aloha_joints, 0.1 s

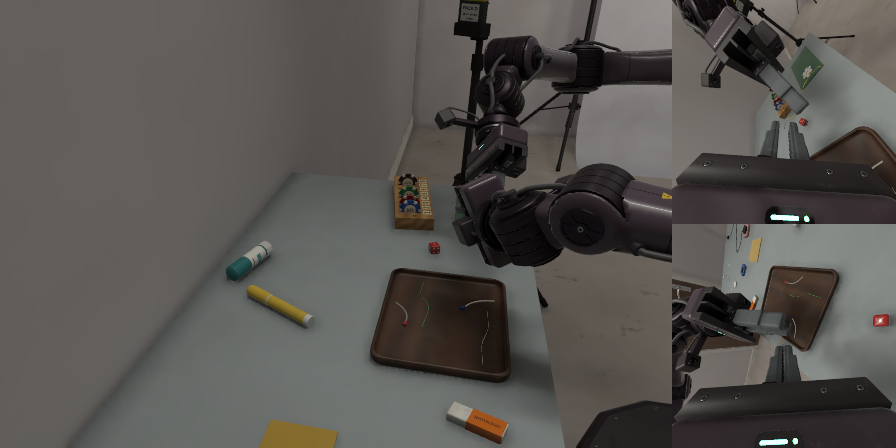R joints 83 16 -74 80 -57 13 -46, 529 164 110, 0 77 -64, 37 -60 -72, 1. L joints 68 71 -69 97 -36 39 173, 564 188 113, 29 -89 -36, -47 20 -86, 13. Torso joints 574. Camera 591 947 462, 19 -87 -44, -98 -22 0
[1.179, 1.237, -1.209, 1.692, -0.620, 0.684, 3.014, 0.12, 1.443, 0.272, -1.300, 1.394, -0.991, 0.228, -0.800, 0.01, 0.574]

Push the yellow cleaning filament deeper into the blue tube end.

[1.179, 1.236, -1.209, 1.691, -0.621, 0.685, 3.015, 0.09, 1.443, 0.272, -1.300, 1.394, -0.991, 0.228, -0.800, 0.04, 0.574]
